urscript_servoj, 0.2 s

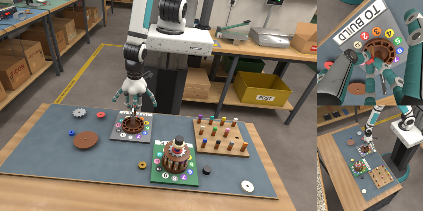R joints 19 31 130 0 18 -20, 425 -124 105, 0 0 -100, 100 1 0, 6, tips 0 -11 146, 89 -29 145, 6 9 146, -6 9 146, -96 -31 143. Torso joints 819. Base. Camera 1102 -19 639, -80 0 -60, -6 99 8
servoj([0.3285, 0.5468, 2.2680, 0.0036, 0.3212, -0.3408])
rq_move(245)
set_thumb([0.000, -0.011, 0.146])
set_index([0.089, -0.029, 0.145])
set_middle([0.006, 0.009, 0.146])
set_ring([-0.006, 0.009, 0.146])
set_little([-0.096, -0.031, 0.143])
set_torso([0.819])
set_base([0.000, 0.000, 0.0000])

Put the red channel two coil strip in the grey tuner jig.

servoj([0.3273, 0.5573, 2.2652, 0.0035, 0.3139, -0.3396])
rq_move(255)
set_thumb([0.000, 0.002, 0.138])
set_middle([0.000, 0.000, 0.140])
set_ring([0.000, 0.000, 0.140])
